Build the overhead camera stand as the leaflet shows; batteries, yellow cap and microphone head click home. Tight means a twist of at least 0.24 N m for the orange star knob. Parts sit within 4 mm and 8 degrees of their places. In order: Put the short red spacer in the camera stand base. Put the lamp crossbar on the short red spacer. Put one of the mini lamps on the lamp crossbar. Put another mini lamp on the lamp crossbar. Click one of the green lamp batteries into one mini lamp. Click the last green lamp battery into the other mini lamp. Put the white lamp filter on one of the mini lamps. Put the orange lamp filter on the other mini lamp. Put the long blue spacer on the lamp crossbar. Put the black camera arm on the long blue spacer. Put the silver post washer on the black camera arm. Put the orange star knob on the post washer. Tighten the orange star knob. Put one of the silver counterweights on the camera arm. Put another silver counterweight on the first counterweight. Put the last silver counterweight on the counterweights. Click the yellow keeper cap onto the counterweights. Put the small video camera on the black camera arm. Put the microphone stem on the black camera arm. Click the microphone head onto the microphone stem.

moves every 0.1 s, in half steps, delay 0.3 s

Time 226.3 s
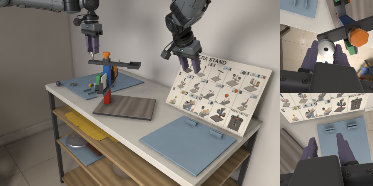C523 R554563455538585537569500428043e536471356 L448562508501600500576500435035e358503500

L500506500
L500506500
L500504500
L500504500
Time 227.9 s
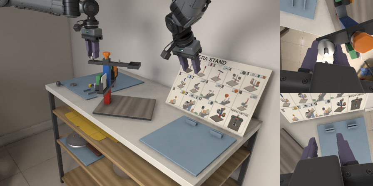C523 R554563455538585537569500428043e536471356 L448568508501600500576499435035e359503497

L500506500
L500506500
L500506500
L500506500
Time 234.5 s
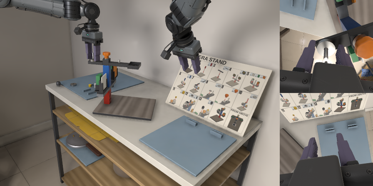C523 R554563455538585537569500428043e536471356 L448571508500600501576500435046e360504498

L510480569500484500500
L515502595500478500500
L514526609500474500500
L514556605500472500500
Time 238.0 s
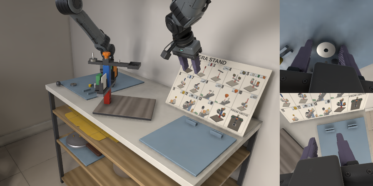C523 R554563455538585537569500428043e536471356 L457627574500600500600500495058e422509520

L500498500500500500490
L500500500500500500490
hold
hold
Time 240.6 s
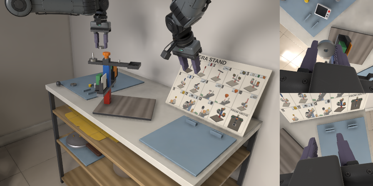C523 R554563455538585537569500428043e536471356 L453563538500600501599500486036e375510494

L489488425
L495504456
L498518482
L499516494
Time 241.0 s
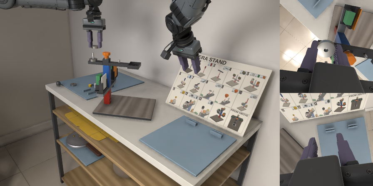C523 R554563455538585537569500428043e536471356 L449557514500600501599500483036e361504504

hold
hold
hold
hold
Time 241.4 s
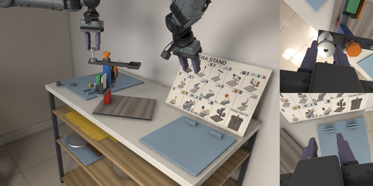C523 R554563455538585537569500428043e536471356 L449559508500600500599500483036e359503506

L498504500
L498510500
L498512500
L500510500
L500510500
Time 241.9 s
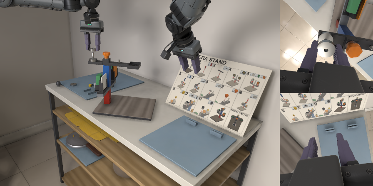C523 R554563455538585537569500428043e536471356 L449560508500600501599500483036e359503506

L500510500
L500508500498500500466
hold
hold
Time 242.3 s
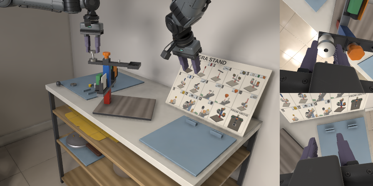C523 R554563455538585537569500428043e536471356 L448562508500600501599500483035e359503504

hold
L500500500
hold
hold
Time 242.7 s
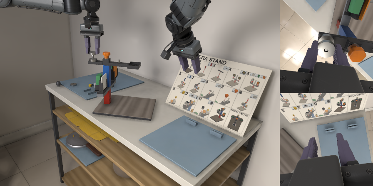C523 R554563455538585537569500428043e536471356 L448563508500600500599500483035e359503502

L500508500
L500518500
L500522500
L500520500
L500516500
L498512500500502500515
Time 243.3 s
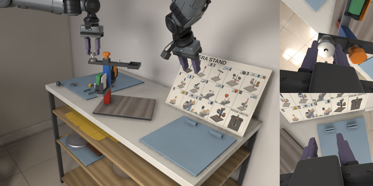C523 R554563455538585537569500428043e536471356 L448566508500600500599500483035e360504501

hold
hold
hold
L500502500
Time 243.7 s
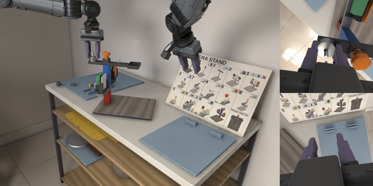C523 R554563455538585537569500428043e536471356 L448569508500600500598500482035e360504498

hold
L500496500
L500482500
L498466504502500500508
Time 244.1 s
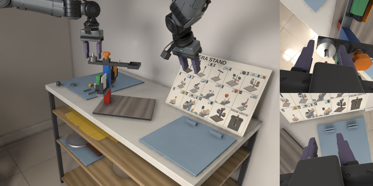C523 R554563455538585537569500428043e536471356 L448569508500600500598500482050e360504498

L484450522502500502500
L465442544505500506500
L445450569507502507500
L432470588507504509500
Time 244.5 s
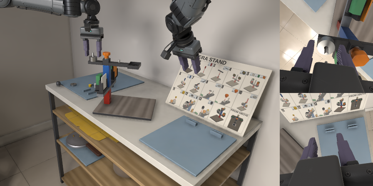C523 R554563455538585537569500428043e536471356 L448566508500600500598500482050e359503501

L428510593507504507500
L434550588507504507500
L440580577505504506500
L448596570504504504500
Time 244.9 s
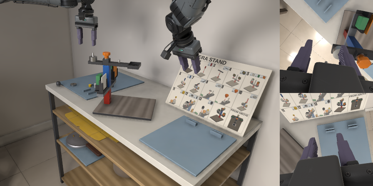C523 R554563455538585537569500428043e536471356 L439556520497600504598504481058e352499503

L451606562
L451606562502504502500
L452608558498504498500e609526464
L454608556496504496500e599528499
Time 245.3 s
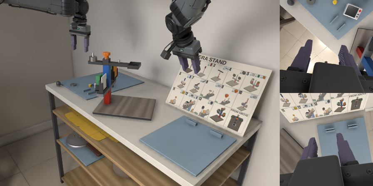C523 R554563455538585537569500428043e536471356 L424570540492599508597509478058e360501481

L457606551495504494500e584530531
L463600548493502493500e564528553
L469584542493502493500
L474566535495502494500
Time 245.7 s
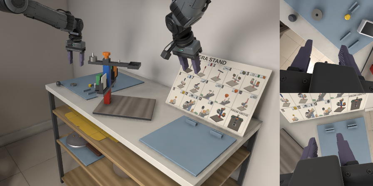C523 R554563455538585537569500428043e536471356 L413594553493600506597508475058e384508472

L483548524498502496500
L490530515498500496500
L495514507
hold
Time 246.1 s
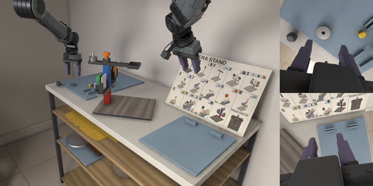C523 R554563455538585537569500428043e536471356 L406612563498600501596502473058e394513485

hold
hold
L500516500
L500532500
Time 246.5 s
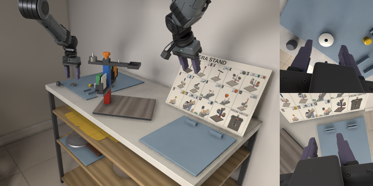C523 R554563455538585537569500428043e536471356 L404617565500600500596500473058e395513489

L500540500
L500538500
L500530500
L500522500
